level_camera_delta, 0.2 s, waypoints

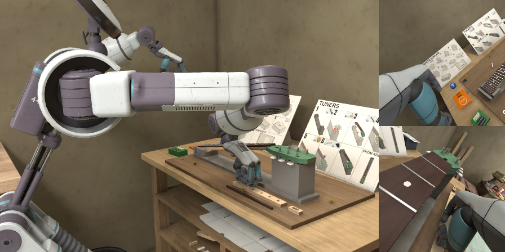R 190 540 1328, 0 100 -1, 55 -1 -83, 0, tips 24 43 133, 27 72 135, 9 54 83. L -82 214 1880, 0 100 0, -94 0 -35, 42, tips 21 -16 153, 21 -101 155, 9 -55 92. Base. Camera 566, -1 23 97, 100 4 0

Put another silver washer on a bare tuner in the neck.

R500495500500500500501t500504498i501496499m500500497 L500500500500500500499t500500500i500501500m500500500 B500500500
